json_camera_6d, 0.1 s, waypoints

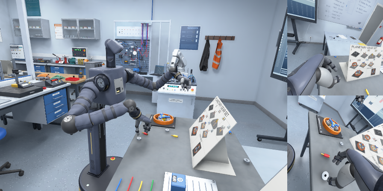R -7 224 1045, -2 96 28, 79 -15 59, 45, tips 15 15 124, 24 75 126, 6 75 125, -10 40 66, -21 39 59. L 326 -51 1309, -15 82 -55, -99 -8 15, 4, tips 15 -33 124, 15 -61 125, 7 -44 74, -10 -41 66, -22 -39 60. Base. Camera 562, 3 -96 -28
{"right": {"position": [-0.007, 0.224, 1.045], "rotation": [-0.611, -0.235, 0.756, 0.791, -0.152, 0.593], "gripper": 0.045, "thumb": [0.015, 0.015, 0.124], "index": [0.024, 0.075, 0.126], "middle": [0.006, 0.075, 0.125], "ring": [-0.010, 0.040, 0.066], "little": [-0.021, 0.039, 0.059]}, "left": {"position": [0.326, -0.051, 1.309], "rotation": [-0.084, -0.564, -0.822, -0.985, -0.076, 0.153], "gripper": 0.004, "thumb": [0.015, -0.033, 0.124], "index": [0.015, -0.061, 0.125], "middle": [0.007, -0.044, 0.074], "ring": [-0.010, -0.041, 0.066], "little": [-0.022, -0.039, 0.060]}, "base": [0.000, 0.000, 0.000]}

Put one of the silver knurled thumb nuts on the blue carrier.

{"right": {"position": [-0.017, 0.234, 1.031], "rotation": [-0.590, -0.246, 0.769, 0.806, -0.141, 0.574], "gripper": 0.040, "thumb": [0.015, 0.017, 0.125], "index": [0.024, 0.074, 0.126], "middle": [0.006, 0.075, 0.126], "ring": [-0.009, 0.040, 0.066], "little": [-0.021, 0.039, 0.058]}, "left": {"position": [0.326, -0.052, 1.310], "rotation": [-0.088, -0.560, -0.824, -0.985, -0.075, 0.156], "gripper": 0.004, "thumb": [0.015, -0.033, 0.124], "index": [0.016, -0.060, 0.126], "middle": [0.007, -0.044, 0.074], "ring": [-0.010, -0.041, 0.065], "little": [-0.021, -0.039, 0.060]}, "base": [0.000, 0.000, 0.000]}
